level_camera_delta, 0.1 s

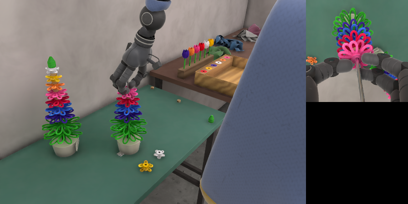R -80 417 833, -32 94 9, -58 -12 -80, 10, tips 0 -19 158, 15 17 160, -15 11 158. Camera 674, 1 49 87, 100 -3 0

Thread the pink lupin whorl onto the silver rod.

R500500500500500500490t500505498i500493497m500500500
